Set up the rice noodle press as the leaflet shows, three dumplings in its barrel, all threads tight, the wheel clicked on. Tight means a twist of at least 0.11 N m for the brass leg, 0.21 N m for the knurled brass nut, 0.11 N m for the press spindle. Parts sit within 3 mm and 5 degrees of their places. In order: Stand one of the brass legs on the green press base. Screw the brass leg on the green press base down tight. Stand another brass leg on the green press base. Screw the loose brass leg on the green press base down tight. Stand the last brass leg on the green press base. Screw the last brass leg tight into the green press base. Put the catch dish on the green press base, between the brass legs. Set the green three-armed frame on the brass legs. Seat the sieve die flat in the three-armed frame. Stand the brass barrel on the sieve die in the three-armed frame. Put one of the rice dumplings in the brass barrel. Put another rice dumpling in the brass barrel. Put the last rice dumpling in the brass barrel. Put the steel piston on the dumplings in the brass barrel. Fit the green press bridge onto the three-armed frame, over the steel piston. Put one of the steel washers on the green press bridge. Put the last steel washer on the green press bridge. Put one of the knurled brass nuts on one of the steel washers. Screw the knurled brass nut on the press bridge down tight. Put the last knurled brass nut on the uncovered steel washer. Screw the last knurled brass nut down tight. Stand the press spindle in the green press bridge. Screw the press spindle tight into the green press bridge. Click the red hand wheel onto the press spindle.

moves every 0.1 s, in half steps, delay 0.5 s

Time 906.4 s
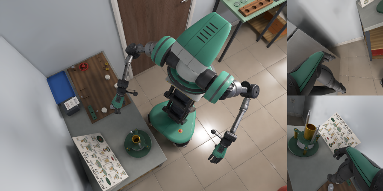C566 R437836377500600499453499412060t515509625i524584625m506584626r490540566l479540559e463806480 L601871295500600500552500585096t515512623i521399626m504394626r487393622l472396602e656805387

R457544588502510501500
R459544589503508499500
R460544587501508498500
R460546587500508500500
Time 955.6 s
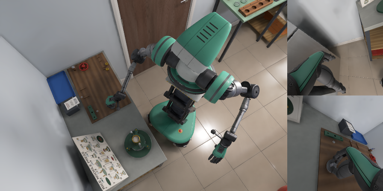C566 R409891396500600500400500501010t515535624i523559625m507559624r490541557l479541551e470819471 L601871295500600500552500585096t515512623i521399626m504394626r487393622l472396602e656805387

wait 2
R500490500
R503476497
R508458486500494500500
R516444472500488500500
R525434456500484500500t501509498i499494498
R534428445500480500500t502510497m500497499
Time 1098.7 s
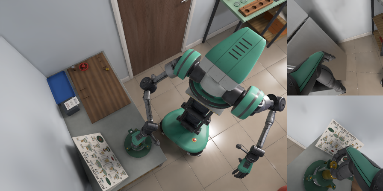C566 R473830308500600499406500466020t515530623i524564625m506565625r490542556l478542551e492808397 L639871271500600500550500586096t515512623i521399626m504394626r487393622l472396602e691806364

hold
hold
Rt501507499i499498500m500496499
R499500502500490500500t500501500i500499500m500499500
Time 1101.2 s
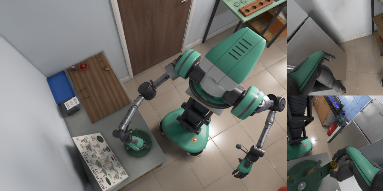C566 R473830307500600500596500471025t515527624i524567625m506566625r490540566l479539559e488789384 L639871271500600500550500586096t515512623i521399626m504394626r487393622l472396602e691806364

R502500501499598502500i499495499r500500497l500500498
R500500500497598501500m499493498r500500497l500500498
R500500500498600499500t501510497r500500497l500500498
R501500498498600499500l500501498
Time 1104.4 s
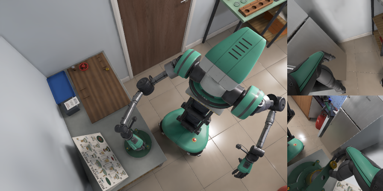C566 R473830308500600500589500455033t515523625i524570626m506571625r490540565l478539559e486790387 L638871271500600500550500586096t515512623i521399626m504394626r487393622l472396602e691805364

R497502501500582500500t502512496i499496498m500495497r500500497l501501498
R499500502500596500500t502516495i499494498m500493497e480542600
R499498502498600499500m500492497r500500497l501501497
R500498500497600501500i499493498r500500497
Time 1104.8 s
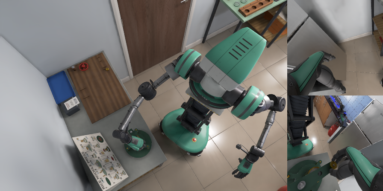C566 R473830307500600500595500468022t515527625i524565626m506564626r490540566l478539559e487789385 L639871271500600500550500586096t515512623i521399626m504394626r487393622l472396602e691805364

R500498500497600501500t501513497m499491497l500500498
R500498500498600499500r500500497l500500498
R500498500500598500500l500500498
R500498500500598500500
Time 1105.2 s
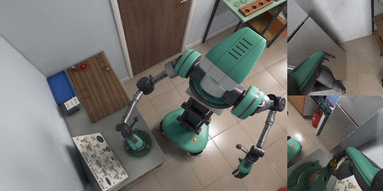C566 R473831308500600501560501420020t515530624i524564625m506565625r490541564l479540558e483797404 L639871271500600500550500586096t515512623i521399626m504394626r487393622l472396602e691805364

R501498498499598502500r500501497l500501498
R500498500499600502500
R500498500499600502500
R498498499502600501500r500501498l500501498
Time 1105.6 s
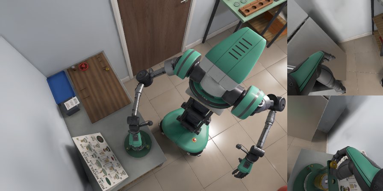C566 R473831308500600501489501401020t515530624i524564625m506565625r490540560l479540555e483800414 L639871271500600500550500586096t515512623i521399626m504394626r487393622l472396602e691805364

R500498500502594501500
R500498500501558503500
R500498500501520503500t501512497i499495499m500493498r499501499
Rt502510497i499496499m500494498
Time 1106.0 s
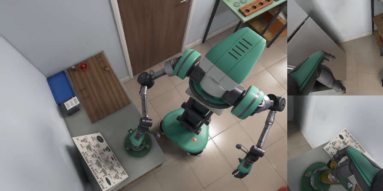C566 R473831308500600500424500434020t515530624i524564625m506564625r490541558l478541553e487805406 L639871271500600500550500586096t515512623i521399626m504394626r487393622l472396602e691805364

hold
Rr500501500
Rt501508498i499497499m500495498
R499498502500498500500t500503499i500499499m500498499
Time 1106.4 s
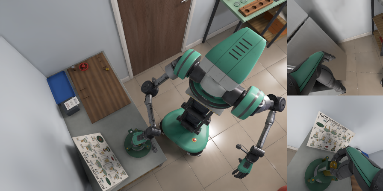C566 R473831307500600500402500483020t515529625i524563625m506564625r490542556l478542551e492806395 L639871271500600500550500586096t515512623i521399626m504394626r487393622l472396602e691805364

R499498502500492500500t500499500i500501500m500501500r500499500
R499498502501460498500t500499500i500501500m500502500
R499498502501422498500t500499500i500502500m500502500e469488565
R499498502501404498500t500498500i500503500m500503500
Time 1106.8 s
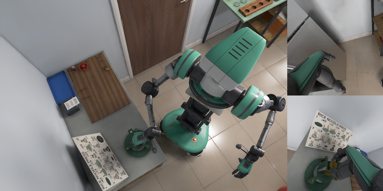C566 R473831308500600500401500483020t516529624i524564625m506564625r490543556l478542551e492806395 L639871271500600500550500586096t515512623i521399626m504394626r487393622l472396602e691805364

R499496502499400497500t500495500i500505500m500505500r500500501l500500501
R500496500499398497500t499496500i500505500r500500503l500498504
R500496500498398499500i500503500r500499503l500499503
R498498499496400498500r500498506l501498505
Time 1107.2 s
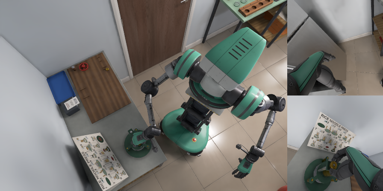C566 R473830308500600501407500463024t516527625i524565625m506566626r490542556l478542551e488805402 L639871271500600500550500586096t515512623i521399626m504394626r487393622l472396602e691805364

R498498499497400497500r500500504l500500503
R497498501499400497500r500500503l500500503
R498500499499398497500r500500502l500500502
R501502498499398497500r500500502
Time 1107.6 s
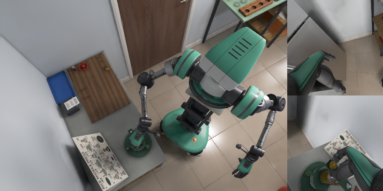C566 R473830308500600502458501409033t516523625i524570625m506571626r490542558l478541553e483801413 L638871271500600500550500586096t515512623i521399626m504394626r487393622l472396602e691805364

R503502499500400500500r500500502l501500501
R503502499500400500500r500500502l501500501
R500500500500404500500t500503500i500498500m500497500r500499502l501499501
R502500501500438500500t500508500i500493500m500492500
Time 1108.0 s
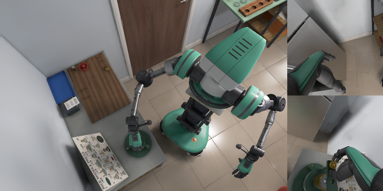C566 R473830308499600501532501405034t515522625i524571625m506571626r490541563l478540557e482797407 L639871271500600500550500586096t515512623i521399626m504394626r487393622l472396602e691805364

R502498501502480501500i500490500m500494500
R499500502502502501500i500495500m500494500
R499500502500512500500t500500499i499498500m500498500
R497500501500544500500t501506498i499498499m500497498r500500499
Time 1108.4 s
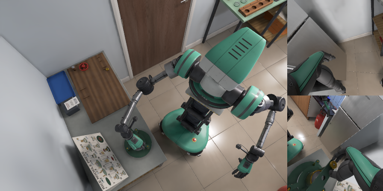C566 R473830308500600500589500454034t515522625i524571625m506571626r490541565l479540559e486790387 L638871271500600500550500586096t515512623i521399626m504394626r487393622l472396602e691805364

R497500501500580500500t502512497i499495498m500494497r500500497l500501498
R499500502500596500500t502516496i499493498m500493497l501500497e478540601
R499500502500600500500r500500497
R499498502498600499500r500500497l501500498
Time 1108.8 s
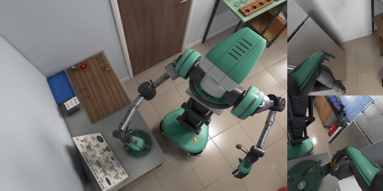C566 R473830308500600500595500468022t515527625i524565626m506565626r490540566l479539559e487788385 L639871271500600500550500586096t515512623i521399626m504394626r487393622l472396602e691805364

R500498500497600501500t502513496r500500497l500500498
R500498500497600501500m499492497r500500497l500500498
R502498501497598501500r500500497l500500498
R503500499500598500500
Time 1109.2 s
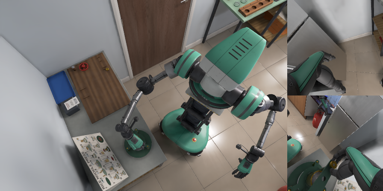C566 R473831308500600501562501421020t515529624i524565625m506564625r490540563l479539557e483796404 L639871271500600500550500586096t515512623i521399626m504394626r487393622l472396602e691805364

R501500498500600500500i499492498r500501498l500501498
R501500498499600502500
R501500498501600503500
R501498498502600501500m500494498r500501499l500501499
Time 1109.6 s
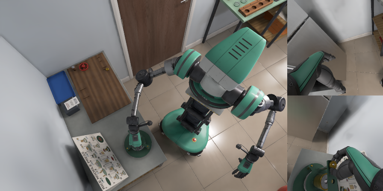C566 R473831308500600501491501400020t515530624i524565626m506564625r490540560l479539555e482799415 L639871271500600500550500586096t515512623i521399626m504394626r487393622l472396602e691805364

R501498498502594501500t501511497i499494498m500496498
R501498498502560501500t501504499i499498499m500498499
R500498500502516501500t501500500i500501500m500501500r500499501l500499501
R500498500502464501500t501499500i500502500m500501500
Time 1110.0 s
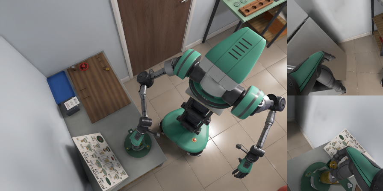C566 R473831308500600499426500433020t515529624i524564625m506563625r490540558l479540552e486803406 L639871271500600500550500586096t515512623i521399626m504394626r487393622l472396602e691805364

R499498502503422499500t501499500i500503500m500502500e470486561
R499498502501404498500t500498500i500503500m500502500
R499498502499400497500t500496500i500505500m500505500
R499498502499398497500m500505500r500500503l500500502
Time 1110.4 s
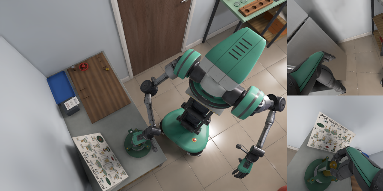C566 R473830308500600499402500481021t514528624i524564625m506564625r490541557l478541552e490805396 L639871271500600500550500586096t515512623i521399626m504394626r487393622l472396602e691805364

R500496500499398497500r500500504
R498496499498398499500m501502500r500499504l501499505
R498498499498400499500r500500502
R498500499499400497500i499500500r500500502l501500504
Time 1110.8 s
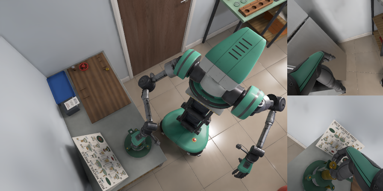C566 R473830308500600501427500432026t515526624i524567625m506566625r491540558l478540553e485802409 L639871271500600500550500586096t515512623i521399626m504394626r487393622l472396602e691805364

R498500499499400497500r500500502l500500502
R500500500499398497500
R503502499501398498500r499500502l500500501
R503502499500400500500
